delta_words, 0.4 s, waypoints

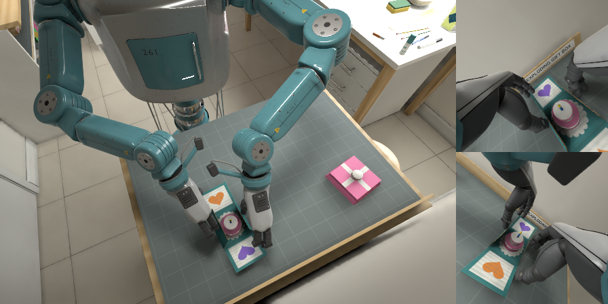R -80 623 184, 13 99 6, 45 -1 -89, 64, tips 15 7 125, 21 86 126, 4 87 125. L 30 624 152, -13 99 -5, -36 0 93, 65, tips 16 -7 124, 22 -86 126, 4 -87 126. Base. Camera 695, -4 86 51, 100 4 0

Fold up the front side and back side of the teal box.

R left 29 near 10 tipaway 0 open 1t500500500i500500499m500499500 L right 23 down 1 away 18 tipaway 0 close 1t500499500i500500500m500500500 B500500500
